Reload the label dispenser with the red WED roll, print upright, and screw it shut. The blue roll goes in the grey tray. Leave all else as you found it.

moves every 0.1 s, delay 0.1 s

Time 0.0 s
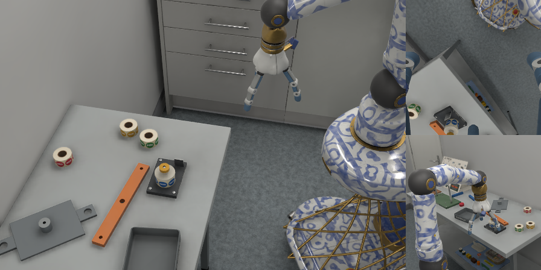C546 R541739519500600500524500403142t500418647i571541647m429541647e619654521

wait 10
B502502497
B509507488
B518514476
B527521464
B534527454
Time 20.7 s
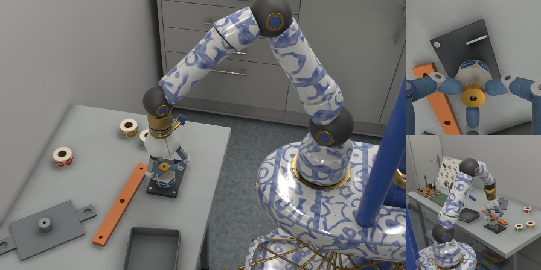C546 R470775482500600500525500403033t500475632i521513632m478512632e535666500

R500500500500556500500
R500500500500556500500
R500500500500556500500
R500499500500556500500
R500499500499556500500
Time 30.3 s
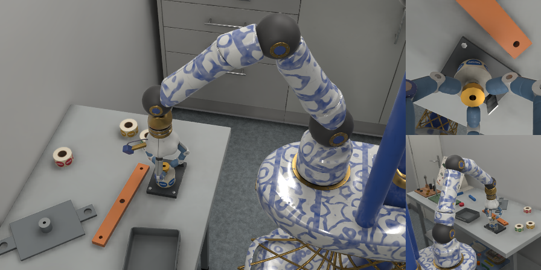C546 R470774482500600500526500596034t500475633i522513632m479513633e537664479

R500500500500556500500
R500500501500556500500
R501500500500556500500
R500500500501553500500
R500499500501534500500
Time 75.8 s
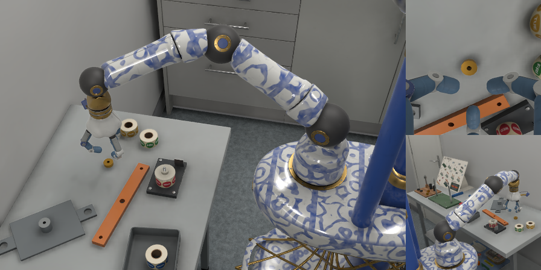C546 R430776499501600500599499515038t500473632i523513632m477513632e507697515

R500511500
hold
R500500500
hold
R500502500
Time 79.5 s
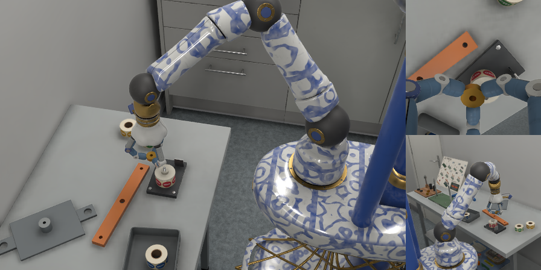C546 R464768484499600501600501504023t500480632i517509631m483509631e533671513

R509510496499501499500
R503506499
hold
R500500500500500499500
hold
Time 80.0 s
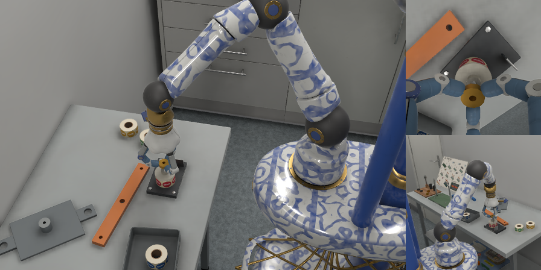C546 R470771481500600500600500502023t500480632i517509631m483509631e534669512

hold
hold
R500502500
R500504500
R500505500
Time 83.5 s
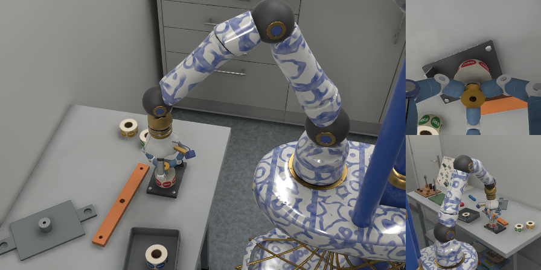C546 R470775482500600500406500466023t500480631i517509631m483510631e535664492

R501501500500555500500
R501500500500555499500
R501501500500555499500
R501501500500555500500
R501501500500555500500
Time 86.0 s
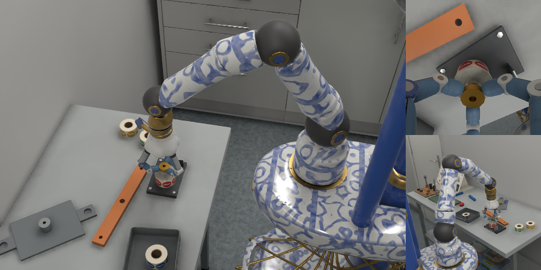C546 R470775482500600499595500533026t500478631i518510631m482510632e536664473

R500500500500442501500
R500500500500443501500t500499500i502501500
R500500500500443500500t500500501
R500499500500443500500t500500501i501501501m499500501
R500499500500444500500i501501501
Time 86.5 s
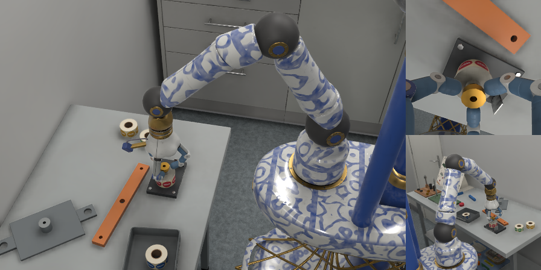C546 R470775482500600500508500600032t500476632i521511631m480512632e536664480

R500500501500444501500m499501501
R499500500499443500500
R500499500500443500500
R500500500500443500500
R500500500500444500500
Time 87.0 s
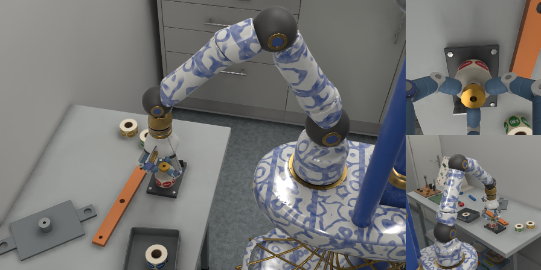C546 R470775482500600500424500565033t500476632i521512632m479513633e536663484

R500500500500444500500
R500500500500444500500
R500500500500444500500
R500499500500443500500
R500499500500443500500
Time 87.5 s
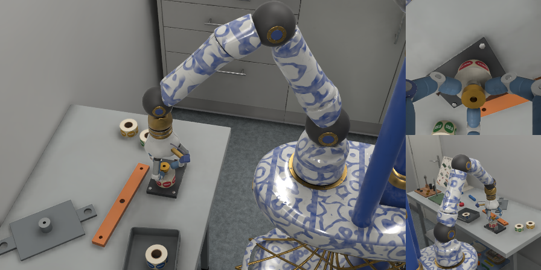C546 R470775482500600500406500467033t500476632i521512632m479513633e535664489

R500500500500444500500
R500500501500444500500
R500500501500443500500
R501500500500443500500
R500500500500444500500
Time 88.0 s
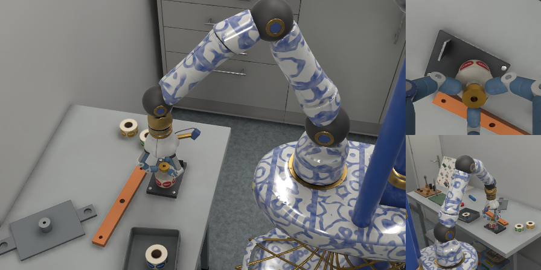C546 R470775482500600500492500400033t500476632i521512632m479513633e535665496

R500499500500444500500
R500499500500444501500
R500500500500444501500
R500500500500444500500e497506520
R500500500500443500500
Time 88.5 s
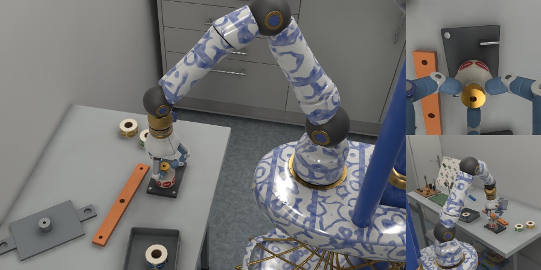C546 R470775482500600500576500435033t500476632i521512632m479513633e534666502

R500500501500443500500
R500500500500447500500
R500499500500467500500
hold
hold
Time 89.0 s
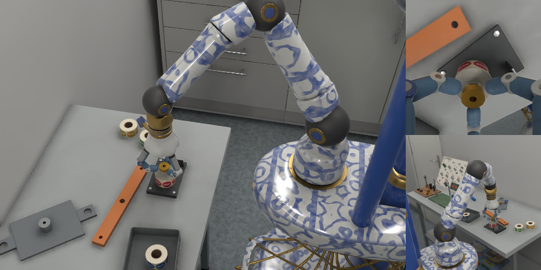C546 R470775482500600500598500522033t500476632i521512632m479513633e533669511

hold
R500501500t500503500i498499500m502498500
R500501500500504500500t500505500i496498500m504497500
R500500500500513500500
R500500500500525500500t500504500i496498500m504498500
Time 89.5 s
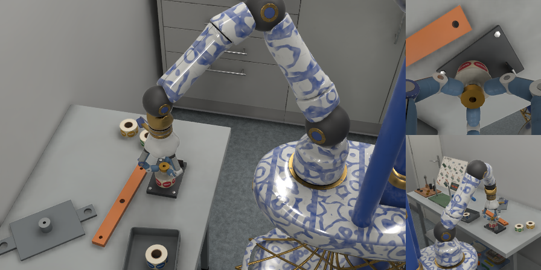C546 R470775482500600500599500513027t500479632i519511632m481511633e533669510

R501500500500539500500t500498500i496498500m500500499
R501500500500550500500t500499500i499500500m501499499
R500500500500555500500t500502498i496498497m505496497
R500500500499557500500t500507496i493496495m509494495
R500500500499557500500t500508495i490495493m511493493
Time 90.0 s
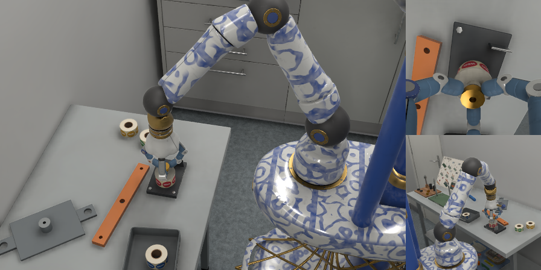C546 R470775482500600500573500431024t500479632i517509632m483511632e534666503

R500500500500556499500t500507496
R500499500500557499500
R500499500500557500500t500506497i491495495m510493494
R500499500500556500500
R500499500500556499500
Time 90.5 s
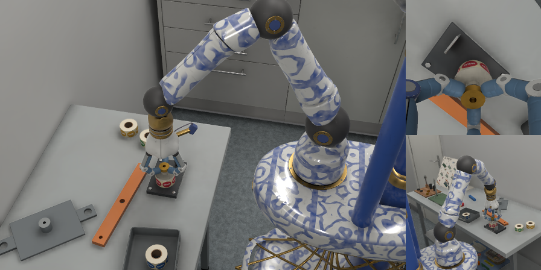C546 R470775482500600500477500403023t500480631i516509631m483510632e535664495

R500499501500557499500
R500500501500557500500
R500500501500557500500
R500499501500556500500
R501499501500557500500
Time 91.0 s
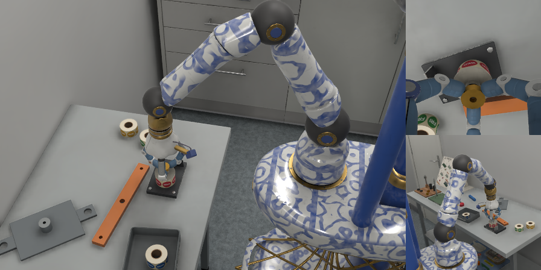C546 R470775482500600500404500472023t500480631i517509632m483510632e535664489

R501500501500557500500
R501500501500557499500
R501499501499556499500
R501500500500556500500
R501500500500556500500
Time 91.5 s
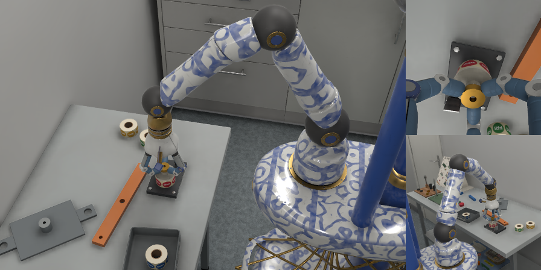C546 R470775482500600500427500569023t500480632i517509632m484510632e535663484

R501500500500557500500
R501500500500557500500
R501500500500557499500
R501500500500556499500
R501500500500557500500
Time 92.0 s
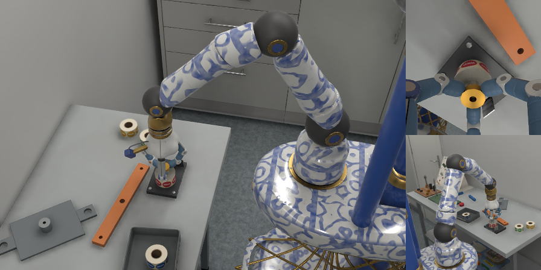C546 R470775482500600499513501599023t500480632i517509632m484510632e535664480

R501500500500557500500
R500500500500556500500
R500500500500556499500
R500500500500557499500
R500500500501553500500i490495494m508493495
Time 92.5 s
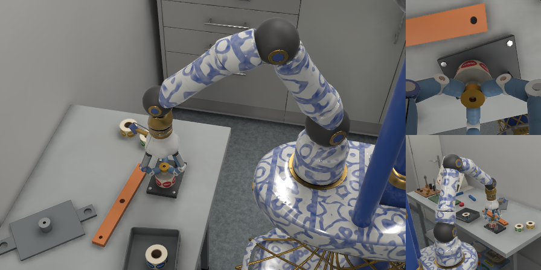C546 R470775482500600499596500528023t500480632i517509632m483510632e535664473

R500500500501533500500
R500500500500512500500
hold
hold
R500500500500499500500t500503498i495497497m505497497
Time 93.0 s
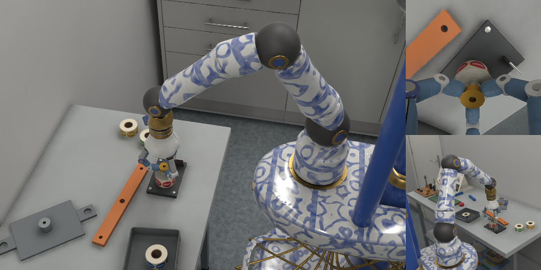C546 R470775482500600500600500499023t500480632i516509632m483509632e536665471

R500500500500496500500t500501500i499500500m501500500
R500500500500487500500t500499500i501500500m499500500
R500500500500475500500t500498500i502501500m499501500
R500500500500461500500t500498500i502501500m499501500
R500500500500450500500t500497500i503501500m498502500
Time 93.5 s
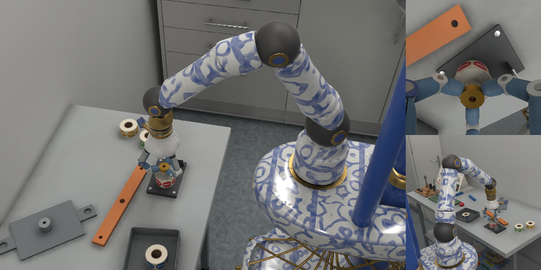C546 R470775482500600499597500526027t500478632i518510632m481510633e536664472

R500499500500445500500
R500499500500443501500i502501500m498501500
R500499500500443501500m498501500
R500500500500443500500i501501500
R500500500500444500500
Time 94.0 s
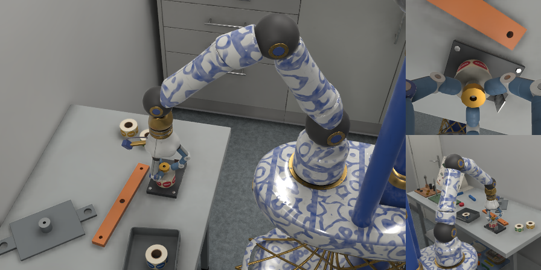C546 R470775482500600500518500598033t500475632i521512632m478512633e536664479

R500500500500444500500m500501500
R500499500500443500500
R500499501499443500500
R500500501499444500500
R500500500500444500500
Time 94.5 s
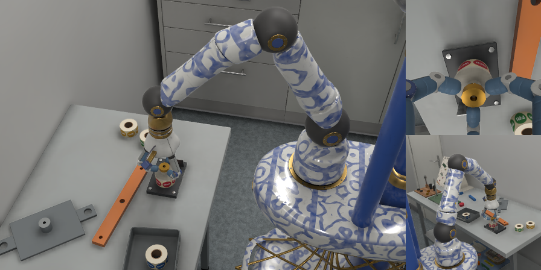C546 R470775482500600500431500573033t500475632i521512632m478512633e535663483

R500500500500443501500
R500500500500444501500
R500500500500444500500
R500500500500443500500
R500499500500443500500
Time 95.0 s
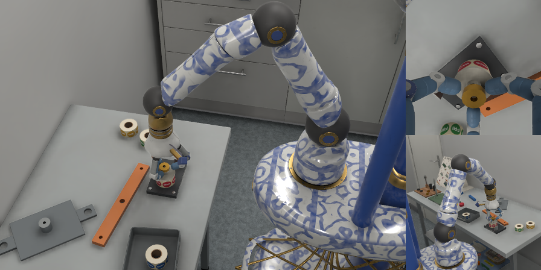C546 R470775482500600500406500467033t500475632i521512632m478513633e535664489

R501499500500444500500
R500500500500444500500
R500500500500443500500
R500500500500443501500
R500500500500444501500
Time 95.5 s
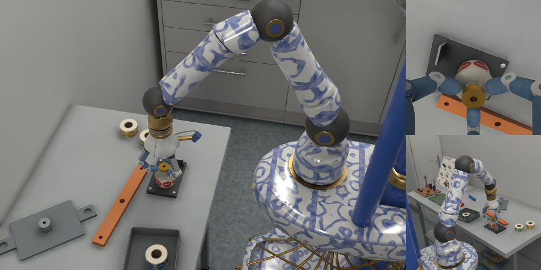C546 R470775482500600499482499402033t500475632i521512632m478513633e535664495

R500500501500444500500
R500499500500443500500
R500499500500443500500
R500499500500444501500
R500500500500444501500
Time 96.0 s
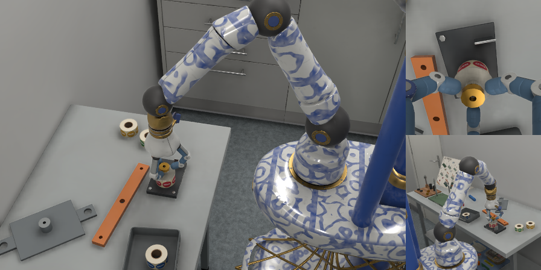C546 R470775482500600499569499427033t500475632i521512632m478513633e534665500

R500500500501443501500
R500500500501443500500
R500500500500448500500
R500500501500467500500
R501500501500488500500
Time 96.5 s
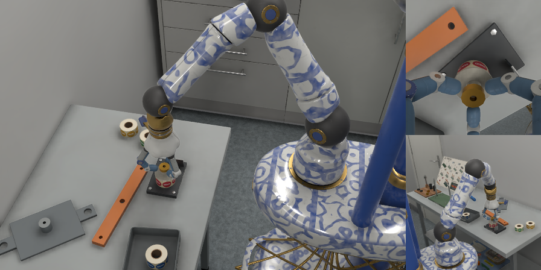C546 R470775482500600500598500520033t500475632i521512632m478513633e533669509

R500500500500498500500
hold
Rt500503501i498499501m503498500
R500499499500501500500t500505501i496498501m505497500
R500500499500504500500i496498500
R500500500500513500500t500504500i495497500m505497500
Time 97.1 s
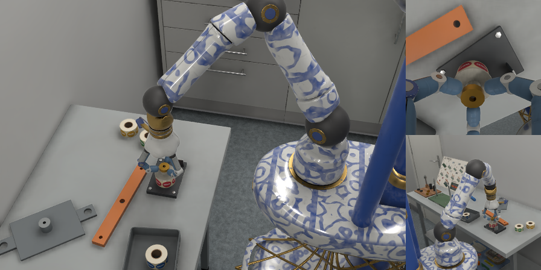C546 R470775482500600500598500521029t500477633i520511633m481511633e533669509

R500500500500525500500t500499499i499499499m501499499
R500500500500539500500t500502498i495498497m504497497
R500500500499550500500t500505496i492496494m508495494
R500500500499555500500t500508496i489494493m511493493
R500500500500557500500
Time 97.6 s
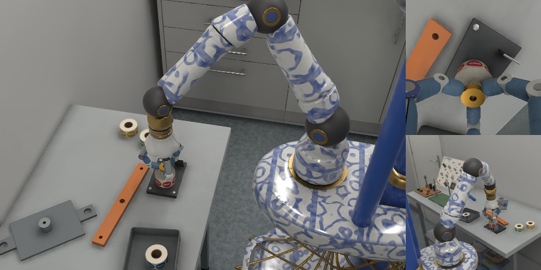C546 R470775482500600500594500467024t500480632i517510632m483510632e534667505

R500499500500557499500i490495494
R500499500500557499500
R500499501500557500500
R500499500500557500500
R500499500500556499500
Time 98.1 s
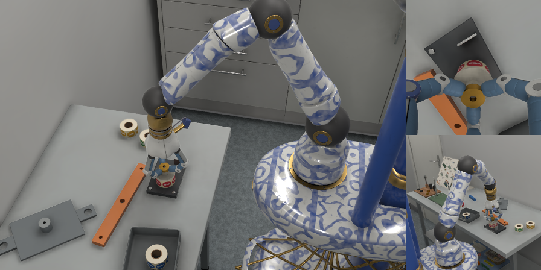C546 R470775482500600500518500402023t500480632i517509632m484510632e535665497

R500499500500556499500
R500499500500556500500
R500499500500557500500
R500499501500557500500
R501499500500557500500
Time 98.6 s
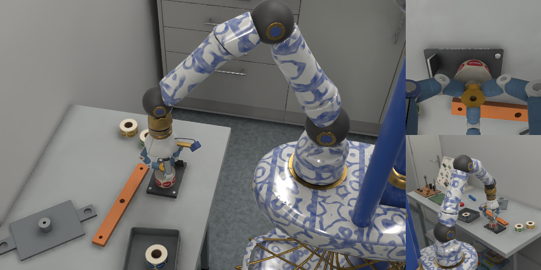C546 R470775482500600500424500435023t500480632i517509632m484510632e535664491

R501499500500557500500
R500500500500556500500
R500499500500557500500
R501499500499557500500
R501500500499557500500
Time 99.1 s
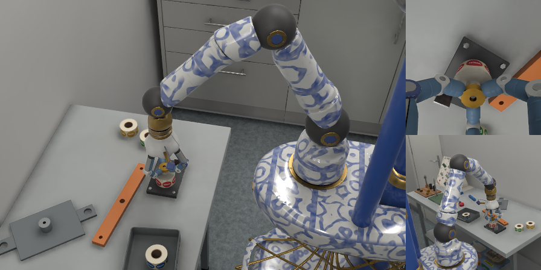C546 R470775482500600500410500543023t500480632i517509632m484510632e535663484

R501499500500556500500
R500499500500556499500
R500499500500556499500
R500499500500557500500
R500500500501557500500
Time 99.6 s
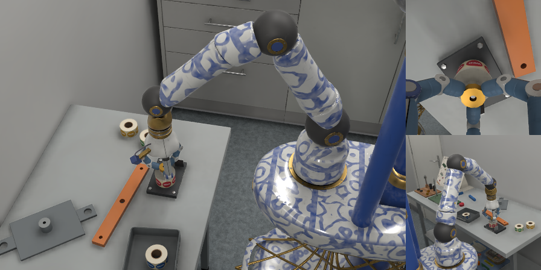C546 R470775482500600499492501600022t500480632i517509632m484510632e535664479

R500499500500556500500
R500499500500556500500
R500499500500557500500
R500499500500557499500
R500500500500557499500
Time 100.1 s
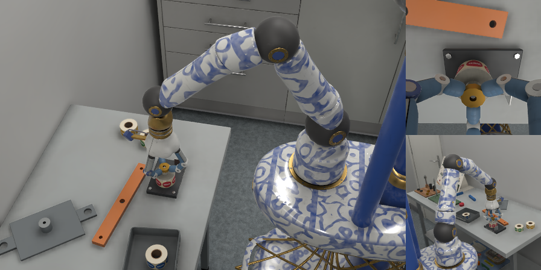C546 R470775482500600499576501565022t500480632i517509632m484510632e536664474

R500500500501553499500
R500499500501533500500
R500499500500512500500
Rm510493493
hold
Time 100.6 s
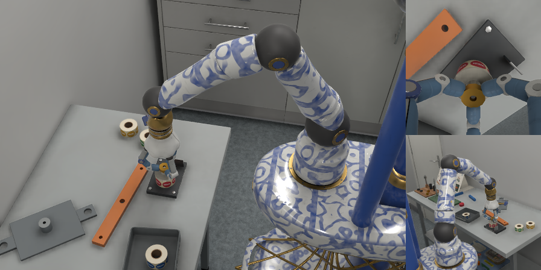C546 R470775482500600500600500499022t500480632i517509632m484509632e535665470

hold
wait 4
R500499500500499500500t500503498i495497497m505496496
R500499500500497500500t500499500i499500500m501500500
R500499500500487500500i501500500m499500500
R500499500500475500500t500499500i501501500m499501500
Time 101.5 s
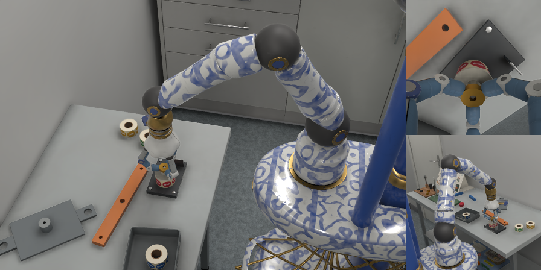C546 R470775482500600499600500501024t500480632i517510632m483509633e535665470

R500499500500461500500t500498500i502501500m499501500
R500499500500450501500t500497499i502501499m498502499
R500500500500445501500t500497499i503501499m498502499
R500500501500443500500t500498500
R500500501500443500500i502501500m498501500
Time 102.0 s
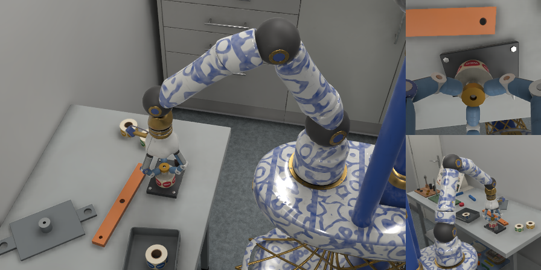C546 R470775482500600500573500568030t500476632i520512632m480511632e536664474

R500500500500444500500
R500499500500444500500
R500499500499443500500
R500500500499443500500
R500500500500444501500
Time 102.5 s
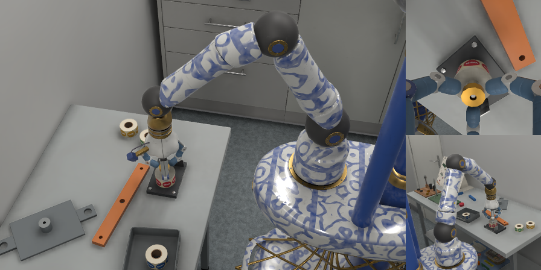C546 R470775482500600500477500597034t500475632i521512632m479512632e535664480

R500500500500444501500
R500500501500443500500
R500500501500443500500
R500500500500443500500
R500500500500444500500
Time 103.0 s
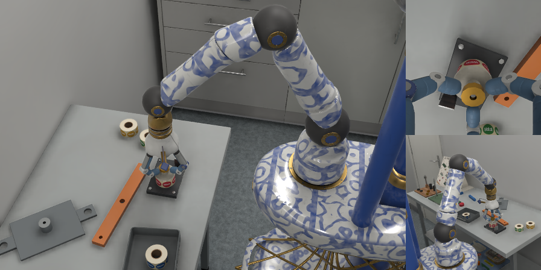C546 R470775482500600500402500518034t500475632i521512632m478512632e535663486

R500500500500444500500
R500500500500444500500
R501499500500443500500
R500499500500443500500
R500500500500444500500
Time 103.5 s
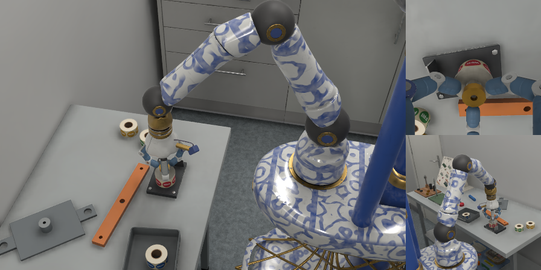C546 R470775482500600500427500431034t500475632i521512632m478512632e535664491

R500500500500444501500
R500500500500443501500
R500500500500443500500
R500500500500443500500
R500500501500444500500
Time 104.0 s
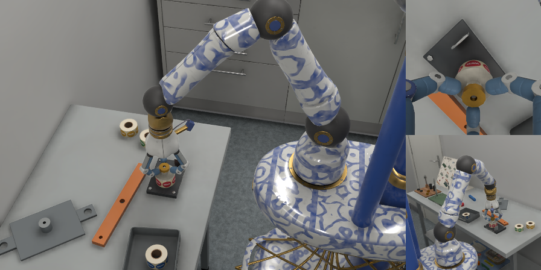C546 R470775482500600500523500403034t500475632i521512632m478512632e534665497

R500499501500444500500
R500500500500444501500
R500500500500444501500
R500500500500444500500
R500500500500447500500
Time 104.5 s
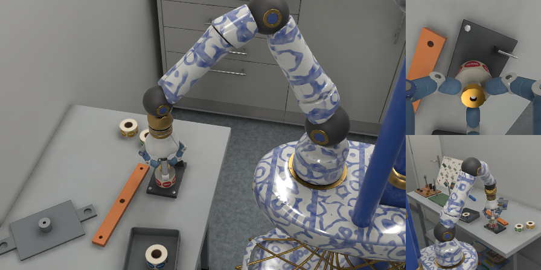C546 R470775482500600500598500481034t500475632i521512632m478512632e533667506

R500500501500466501500
hold
hold
hold
R500500499500501500500t500506500i496498500m504498500
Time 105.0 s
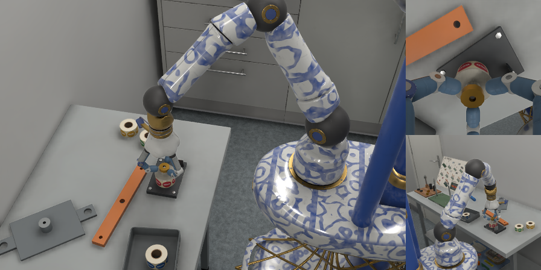C546 R470775482500600499598500522034t500475632i521512632m478512632e533668509

R500500499500504500500
R500500499500513500500m504498500
R500500500500524499500t500498500i496498500m504498500
R501500500500538499500i499499501m499500500
R500500500500549500500t500504497i494496496m506496496
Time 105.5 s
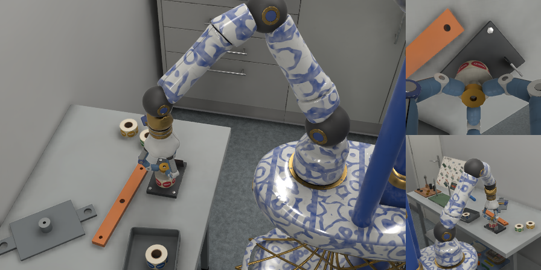C546 R470775482500600500599500487026t500478632i518510633m482511633e533667506

R500500500500553500500t500511494i487493490m514492490
R500500500500554500500t500515492i482490486m519489486
R500499500500554500500t500513493
R500499500500554500500i483491488m517489487
R500499500500555499500
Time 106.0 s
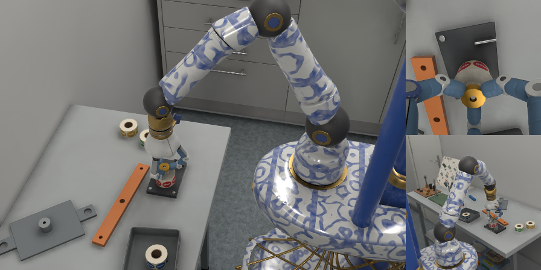C546 R470776482500600500543500410022t500481631i516509631m484510631e534665498

R500499500500554499500
R500499500500554500500
R500499500500554500500
R500499500500554500500
R500499500499554500500
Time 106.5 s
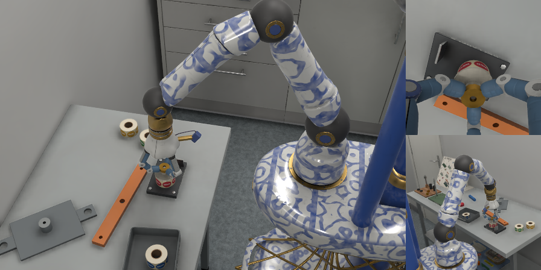C546 R470776482500600500447500415022t500481631i516509631m484510631e535664492

R500499500499555500500
R500499500500554499500
R500499500500554499500
R500499501500554500500
R500499501500554500500
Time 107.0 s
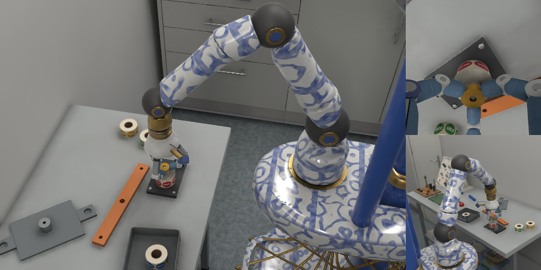C546 R470775482500600500400500499022t500481631i516509631m484510631e535664487

R501499500500554500500
R501499500500554500500
R501499500500554500500
R501499500500554500500
R501499500500555500500
